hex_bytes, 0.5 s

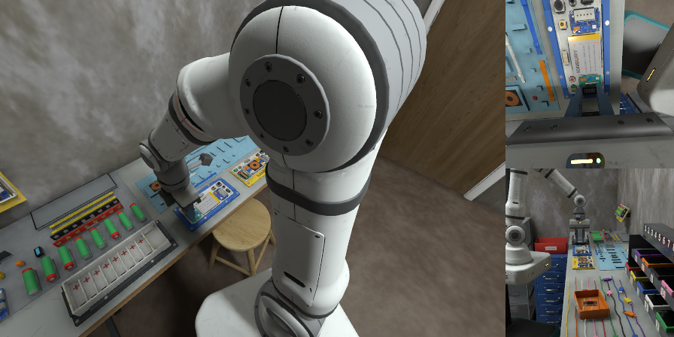R -182 516 324, 0 100 0, 71 0 -71, 24. Camera 557, 0 73 68, 100 0 0

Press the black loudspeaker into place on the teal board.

7E085C87A800800800D9D
